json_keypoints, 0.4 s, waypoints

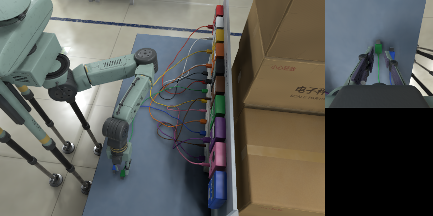R 512 -247 41, 0 -17 -98, -100 1 0, 28. Base. Camera 718 -568 975, -7 56 -82, 99 13 0
{"arm": {"points": [512.4, -225.8, 159.1, 536.0, -246.9, 40.9, 488.0, -246.3, 40.9]}, "base": [0.0, 0.0, 0.000]}

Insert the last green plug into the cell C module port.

{"arm": {"points": [514.0, -223.8, 138.9, 537.7, -244.8, 20.7, 489.7, -244.7, 20.7]}}
